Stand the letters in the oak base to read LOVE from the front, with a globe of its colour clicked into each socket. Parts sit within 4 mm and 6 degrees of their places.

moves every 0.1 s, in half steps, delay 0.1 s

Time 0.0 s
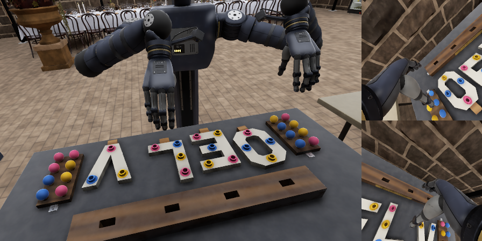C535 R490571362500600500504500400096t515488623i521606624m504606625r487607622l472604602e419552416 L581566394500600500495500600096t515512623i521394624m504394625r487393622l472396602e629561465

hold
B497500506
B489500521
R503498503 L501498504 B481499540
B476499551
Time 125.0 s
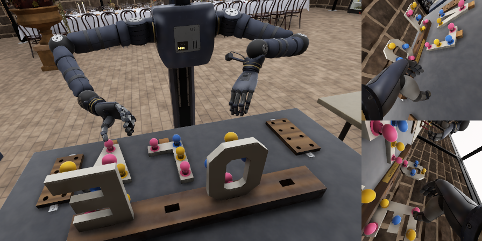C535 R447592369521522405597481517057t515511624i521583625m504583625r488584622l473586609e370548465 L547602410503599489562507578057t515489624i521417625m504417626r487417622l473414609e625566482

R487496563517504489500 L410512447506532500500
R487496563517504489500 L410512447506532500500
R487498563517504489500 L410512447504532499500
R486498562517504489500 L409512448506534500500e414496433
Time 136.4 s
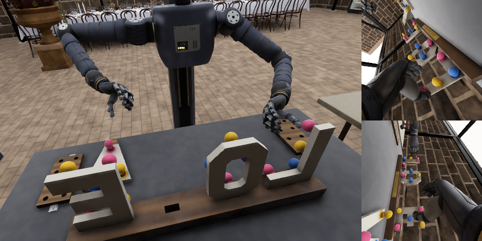C535 R440592401519545413592461500057t515511624i521583625m504583625r488584622l473586609e363542497 L580599377522501402598498522058t515490624i521417626m504417625r487417622l473414609e622589503

L486462556
L490472539
L493480528
L496488517
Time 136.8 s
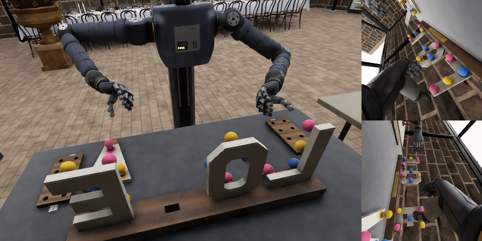C535 R440592402519545413592461500057t515511624i521583625m504583625r488584622l473586609e363542497 L577591391522501402598498522058t515490624i521417626m504417625r487417622l473414609e625588513

L498496507
L500498503
hold
L500500500
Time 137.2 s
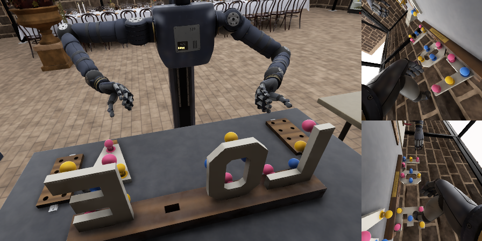C535 R440592401519546413592461500057t515511624i521583625m504583625r488584622l473586609e363542497 L577590393522501402598498522058t515490624i521417626m504417625r487417622l473414609e626587515

hold
B501500500
B510500500
B524500501
B535500500
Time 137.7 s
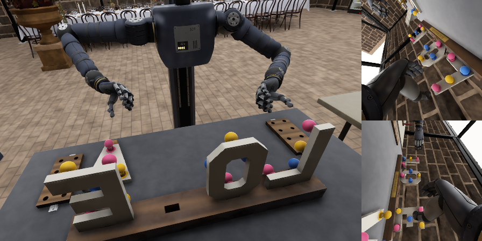C535 R441591399520545413592461501057t515511624i521583625m504583625r488584622l473586609e364542495 L578589391522500403597498522058t515490624i521417626m504417625r487417622l473414609e626587514

B536500499
B527500498
B512500498
hold
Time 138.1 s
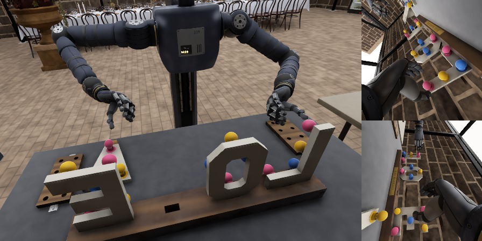C535 R445593384520546413592461500057t515511624i521583625m504583625r488584622l473586609e367542481 L582591376522501403597498522058t515490624i521417626m504417625r487417622l473414609e630587501

hold
hold
hold
hold
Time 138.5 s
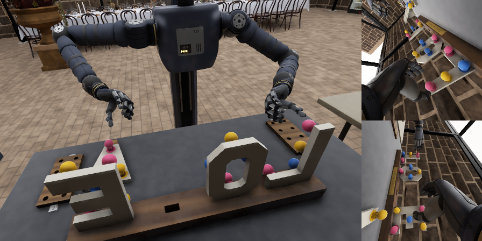C535 R444592386519545413592461500057t515511624i521583625m504583625r488584622l473586609e367542481 L581590378522501402597498522058t515490624i521417626m504417625r487417622l473414609e630587500

hold
hold
hold
hold
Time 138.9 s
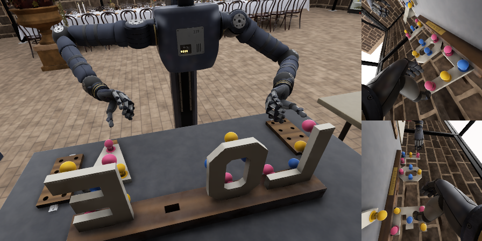C535 R444592386520545413592461500057t515511624i521583625m504583625r488584622l473586609e367542481 L581589378522501403597498522058t515490624i521417626m504417625r487417622l473414609e630587501

R497500497507504496500
R495502494515508489500
R493502493521512484500
R492502491525514483500
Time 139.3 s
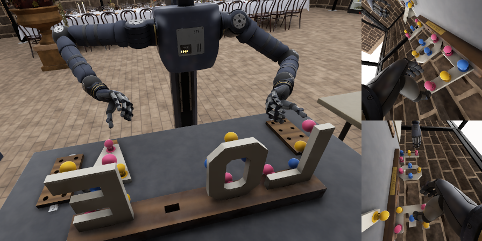C535 R444592385519551416590456494057t515511624i521583625m504583625r488584622l473586609e367542481 L581590378522501403597498522058t515490624i521417626m504417625r487417622l473414609e630587501

R492502491528516483500
R492500491528516486500
R493500493526512490500
R492500494521510494500e499502501
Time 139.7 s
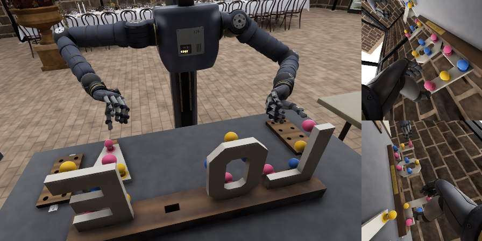C535 R442593383517563424583449476057t515511624i521583625m504583625r488584622l473586609e367543481 L581590378522501403597498522058t515490624i521417626m504417625r487417622l473414609e630587501

R493502493520510495500e501476486 Le500498500
R495502494520506498500e502458476 Le501498499
R497504494520504504500
R496500496518502505500
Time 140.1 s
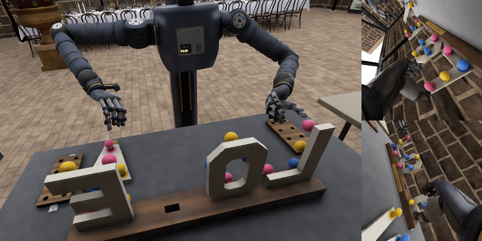C535 R441594382515574435579451463057t515511624i521583625m504583625r488584622l473586609e367539479 L581590378522501403597498522058t515490624i521417626m504417625r487417622l473414609e629587501

R497502494518502505500e507456472
R496502493521496508500
R498502491524490511500
R498504491523484514500e511470465
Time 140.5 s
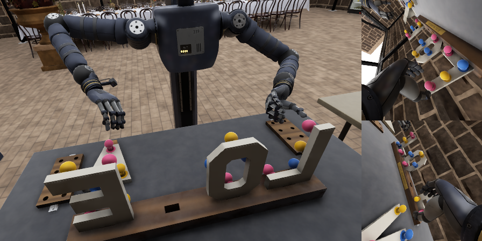C535 R439595381512585448582462457057t515511624i521583625m504583625r488584622l473586609e369529472 L581590378522501403597498522058t515490624i521417626m504417625r487417622l473414609e630587501

R498504491521478516500e507498469
R493506490518476516500e503518470
R493508493516474515500e498534474
R496508493515470513500e498552472
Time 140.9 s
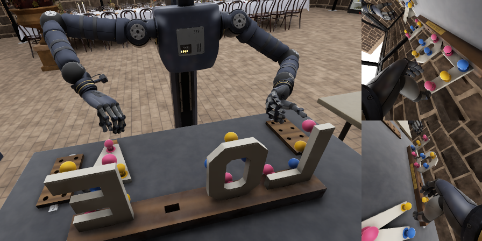C535 R439596380509592462591477465057t515511624i521583625m504583625r488584622l473586609e371527465 L581590378522501403597498522058t515490624i521417626m504417625r487417622l473414609e630587501

R496508493515470513500
R495510494515470513500
R495510494512468513500
R495510494512468510500
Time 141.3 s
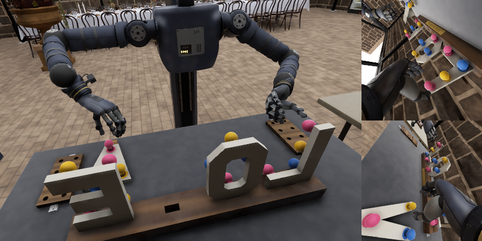C535 R437599379506597476599491488057t515511624i521583625m504583625r488584622l473586609e370542459 L581590378522501403597498522058t515490624i521417626m504417625r487417622l473414609e630587501

R496510496512468510500
R497512497512468510500
R499512496514466509500
R499512496514466509500
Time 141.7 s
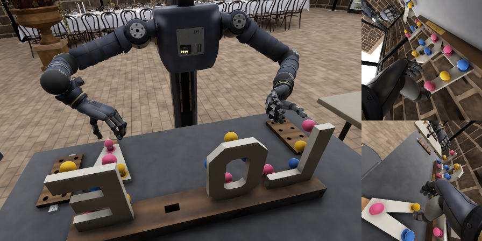C535 R436601378504599486599498512057t515511624i521583625m504583625r488584622l473586609e376563450 L581590378522501403597498522058t515490624i521417626m504417625r487417622l473414609e630587501

R497512497512466508500
R499512499511466506500
R500512497511466506500
R500526497510474505500
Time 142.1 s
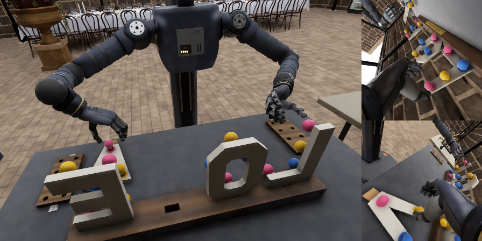C535 R436604378501600496593500537057t515511624i521583625m504583625r488584622l473586609e384570439 L581590378522501403597498522058t515490624i521417626m504417625r487417622l473414609e630587501

R497548497507486502500e515508486
R497556500503494500500e504506499
R497544500e503510503
R500528500e501508501
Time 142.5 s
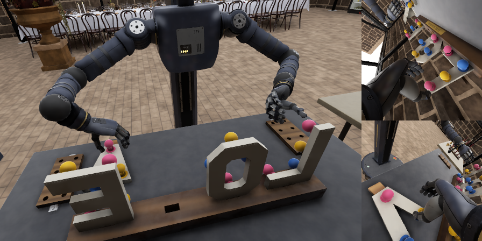C535 R435614377500600500588500547057t515511624i521583625m504583625r488584622l473586609e388573435 L581590378522501403597498522058t515490624i521417626m504417625r487417622l473414609e630587501

R500516500
R500506500
R500502500
hold
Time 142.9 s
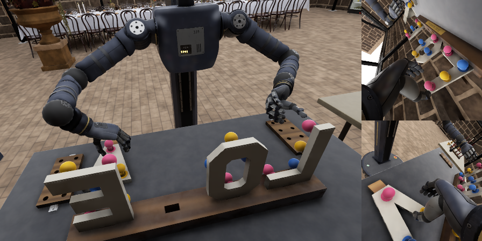C535 R435617377500600500588500547057t515511624i521583625m504583625r488584622l473586609e389574435 L581590378522501403597498522058t515490624i521417626m504417625r487417622l473414609e630587501

hold
R500504500
R499524501
R499548501
R501564501
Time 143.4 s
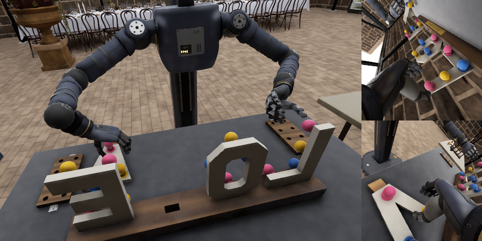C535 R435621377500600500589500547057t515511624i521583625m504583625r488584622l473586609e389575435 L581590378522501403597498522058t515490624i521417626m504417625r487417622l473414609e630587501

R501566501
R499552501
R500534500t500505500i500496500m500496500r500496500l500497500
R500520500t500507500i499497500m500498500r500495500l500495500
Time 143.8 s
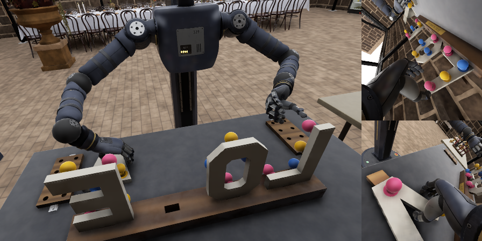C535 R435633377500600500589500546057t515511624i521582625m504583625r488584622l473586609e391580436 L581590378522501403597498522058t515490624i521417626m504417625r487417622l473414609e630587501

R500510500t501521497i499490499m500495499
Rt500505500i500497500m500498500
Rt500496501i501500500
Rt500495501m500497500r500496500l500497500
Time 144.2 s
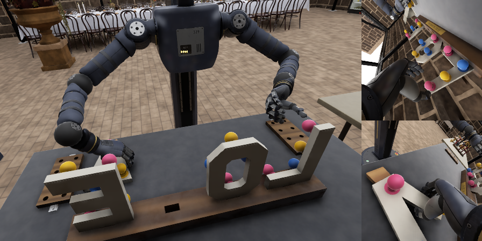C535 R435635377500600500588500547042t515521624i521577625m504579625r488579622l473581609e391581436 L581590378522501403597498522058t515490624i521417626m504417625r487417622l473414609e630587501

Rm500488500r500488500l500489500
Ri499500500r500488500
Rt500508499i499496500m500499500r500498499l500497500
Rt502530493i499486498m500499498r500502499
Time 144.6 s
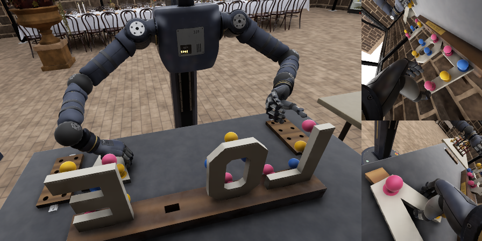C535 R435635377500600500588500547044t515516624i521578625m504571626r488571622l473572609e391581436 L581590378522501403597498522058t515490624i521417626m504417625r487417622l473414609e630587501

Rt504547483i499477495m500495497
Rt505546480i500477493m500488495r500492498
Rt505546479i500472491m500483494r500491498l500499500
Rm501482494l500497500
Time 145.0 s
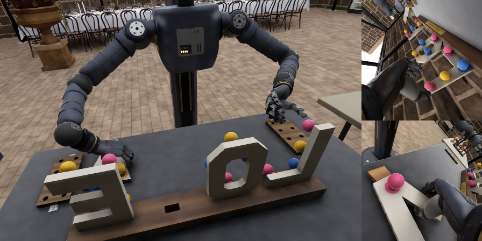C535 R435635377500600500588500547037t516523624i521575625m504575625r488575622l473574609e391581436 L581590378522501403597498522058t515490624i521417626m504417625r487417622l473414609e630587501

Rm501483495
hold
R500496500
R500476500
R500452500
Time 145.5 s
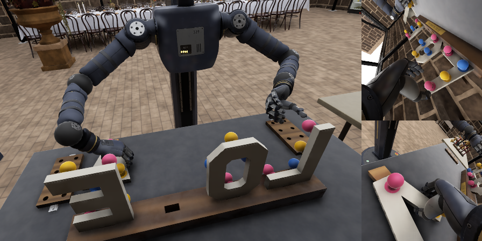C535 R435635377500600500588500547037t517522624i522574625m504574625r487574621l473571610e391581436 L581590378522501403597498522058t515490624i521417626m504417625r487417622l473414609e630587501

R504424499497500500500t502546478l500498500
R514408498493500498500
R521412497482500498500
R527430494471500494500l500497499e474472519
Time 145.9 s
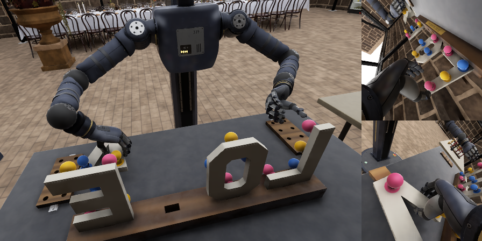C535 R437620377501600497588501547037t517522624i522574625m504574625r487573621l473570610e389576436 L581590378522501403597498522058t515490624i521417626m504417625r487417622l473414609e630587501

R533444492465498491500e477476519
R539452489465498491500l500499500
R546460488465500491500t501547478l500502500
R549464485465500491500
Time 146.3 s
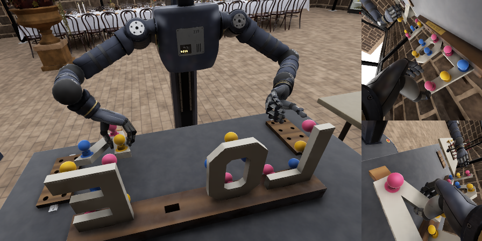C535 R445606373507595469588509546037t517522624i522574625m504574625r487573621l473568609e384571439 L581590378522501403597498522058t515490624i521417626m504417625r487417622l473414609e630587501

R552470485466498493500
R553470484465498491500r501493499l500499500
R553472484464498493500
R550472484464500493500
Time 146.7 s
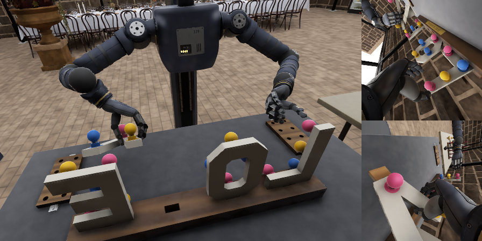C535 R455600369512585448589514544037t517522624i522574625m504574625r488573621l473570609e384572441 L581590378522501403597498522058t515490624i521417626m504417625r487417622l473414609e630587501

R550470484465500491500
R552470482465498491500
R553472484465498494500
R553474484465500494500
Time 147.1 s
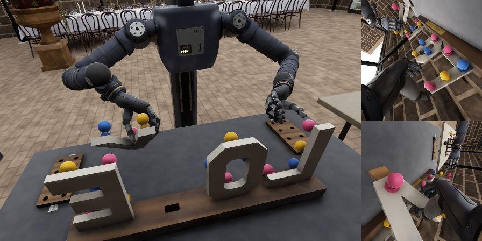C535 R468592363517564425590522539037t517522624i522574625m504574625r488573622l473569609e385575440 L581590378522501403597498522058t515490624i521417626m504417625r487417622l473414609e630587501

R552474482465500491500t500546478i498472491r500492498
R550474481465498491500
R552476477464498493500
R552478474464500493500
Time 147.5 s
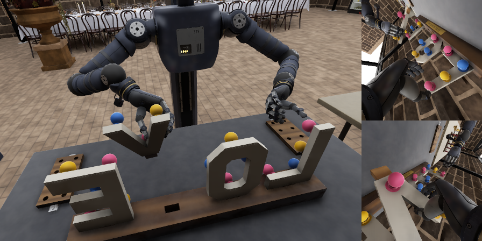C535 R479587359520544413591526533037t517522624i519574625m504574625r488572621l473569609e390581438 L581590378522501403597498522058t515490624i521417626m504417625r487417622l473414609e630587501

R549484468464500493500
R546490461465500494500
R539500451465500494500t499546478i501471491r501493499
R532508441466500493500
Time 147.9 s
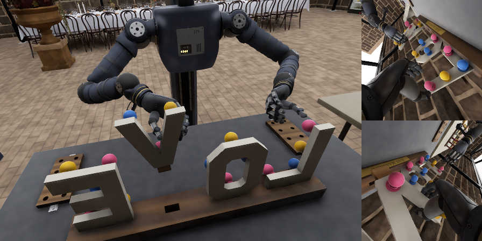C535 R489582351521518404592529526037t517522624i519574625m504574625r487572621l473569609e399590435 L581590378522501403597498522058t515490624i521417626m504417625r487417622l473414609e630587501

R526518430478500496500
R520524427490500498500
R514522441t498546478i500472491
R507518461
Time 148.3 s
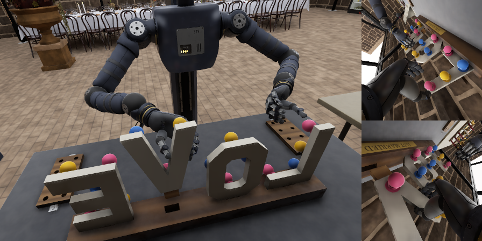C535 R496585336522500402593530521037t517522624i520574625m504574625r488573622l473569609e407593431 L581590378522501403597498522058t515490624i521417626m504417625r487417622l473414609e630587501

R502512482
R499510493
hold
R500500500499500501500
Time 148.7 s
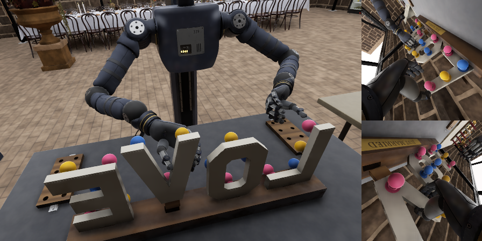C535 R497589331522500402593529521037t516522624i520574625m504574625r488573622l473569609e409592428 L581590378522501403597498522058t515490624i521417626m504417625r487417622l473414609e630587501

hold
hold
hold
R500506500500500503500
R500514500498500504500
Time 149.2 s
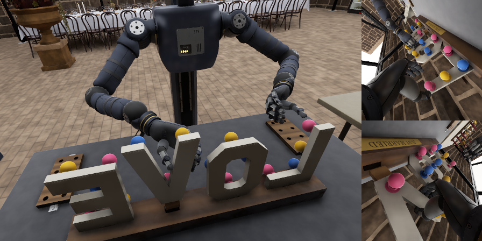C535 R497589331522500402593530520037t516522624i520574625m504574625r488573622l473569609e410592428 L581590378522501403597498522058t515490624i521417626m504417625r487417622l473414609e630587501

R500516500498500504500
R499516501
R500512503t498546478e501508504
R499508501e503506503
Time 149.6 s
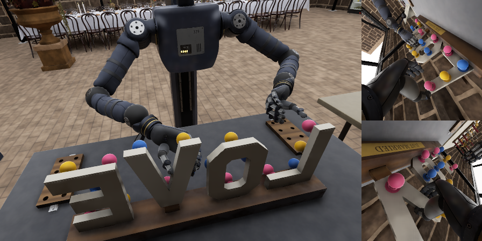C535 R497593331522500402592532520037t516522624i520574625m504574625r488573622l473569609e410592428 L581590378522501403597498522058t515490624i521417626m504417625r487417622l473414609e630587501

R500504500e501502501
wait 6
R499498501
hold
hold
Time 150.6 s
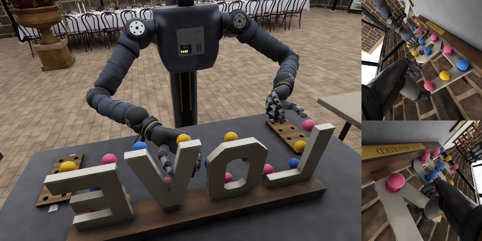C535 R497594331522500402593532520037t515522624i520574625m504574625r488573622l473569609e410593429 L581590378522501403597498522058t515490624i521417626m504417625r487417622l473414609e630587501

R500508500t497543481i500474493m501487496r501493499
R500518500t494536486i500478495m501489497r501494499l500501500
R499524501t492528490i501483496m501491498r501495499
R497524500t494518495i501488498m500494499r501497499
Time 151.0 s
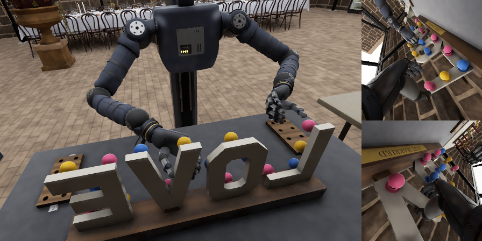C535 R497596331522500402593532520037t515522624i520575625m504575625r488574622l473569609e410593429 L581590378522501403597498522058t515490624i521417626m504417625r487417622l473414609e630587501

R497520500t498506499i500496500m500498500r500499500l500499500
R499512499t501500500i499500500m500501500r500501500l500501500
R500504500t501499500i499502500m500502500r500502500l500502500
Rt501498500i500503500m500503500r500503500l500504500
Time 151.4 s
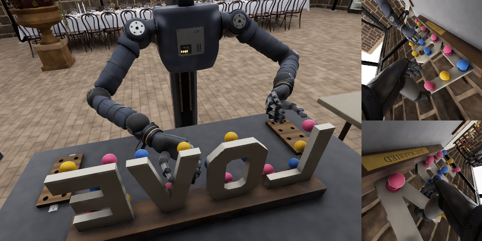C535 R497600331522499402593532520041t515520624i520576626m504576626r488575622l473570609e410594429 L581590378522501403597498522058t515490624i521417626m504417625r487417622l473414609e630587501

R499500501t500497500i500504500m500504500r500504500l500505500
Rt500487499i500510499m500510499r500510500l500511500
R500498500t500490500i501507500m500506500r500507500
Rt500494500i501503500m500502500r500504499
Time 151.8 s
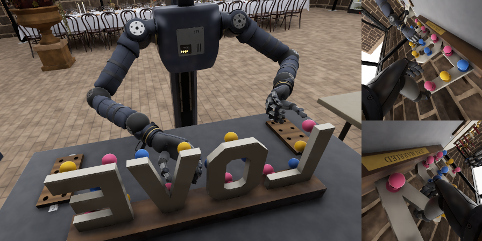C535 R496600331522500402592532520056t515513624i520584625m504583625r488582622l473579609e410594429 L581590378522501403597498522058t515490624i521417626m504417625r487417622l473414609e630587501

Ri501498500l500504500
Rt500501500i500497500l500503500
R500500503t500501500
R496500520l500501500
R491500541
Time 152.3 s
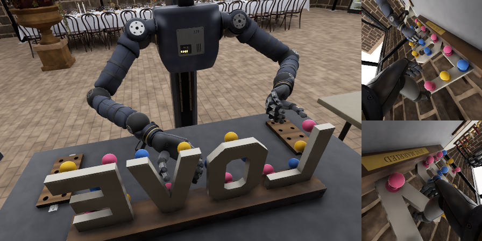C535 R497600331522500402592532520058t515510624i521583625m504583626r488584621l473585609e410594429 L581590378522501403597498522058t515490624i521417626m504417625r487417622l473414609e630587501

R486498556
R483498564e477526551
R481496577e473528563
R481490588e472524570
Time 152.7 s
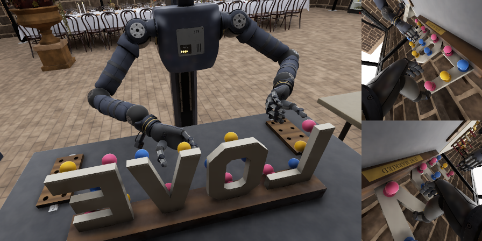C535 R494600342522500402592532520058t515510624i521583626m504583626r488584621l473585609e405598438 L581590378522501403597498522058t515490624i521417626m504417625r487417622l473414609e630587501

R481474588e470516565
R481460583e472506555
R483458570e475502544
R486462556e480498535
